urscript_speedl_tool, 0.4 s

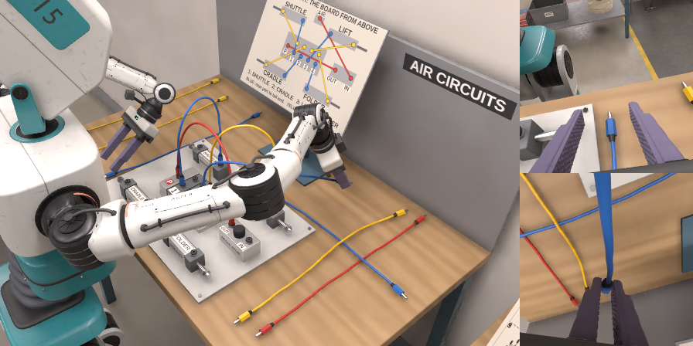R 214 862 1010, 41 88 23, -21 -15 96, 14. L -439 952 1200, -64 63 -45, -57 0 82, 62. Base. Camera 1000, 0 64 77, 100 0 0

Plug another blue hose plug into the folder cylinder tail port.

speedl(in_tool([0.037, -0.041, -0.209, 0.00, 0.50, 0.49]), a=5) # right
rq_move(254) # right
speedl(in_tool([0.000, 0.000, 0.000, 0.00, 0.00, 0.00]), a=5) # left
rq_move(132) # left
set_base([0.000, 0.000, 0.000])
